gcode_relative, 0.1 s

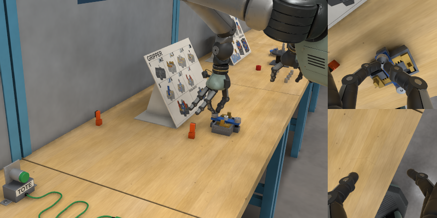R 501 -248 144, 35 -18 -92, -44 -90 0, 89, tips 0 -54 146, 23 103 129, 0 53 147, -23 102 129. L 472 128 74, 1 2 -100, 2 -100 -2, 3, tips 0 11 145, 23 -101 131, 0 -10 147, -23 -101 130. Base. Camera -632 969 619, 81 -45 -37, -47 -88 4

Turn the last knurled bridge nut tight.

T1 G91 G1 X0.0 Y0.0 Z0.0 A0.0 B0.0 C0.0 S89.2
T2 G91 G1 X0.0 Y0.0 Z0.0 A0.1 B0.3 C-12.5 S10.1
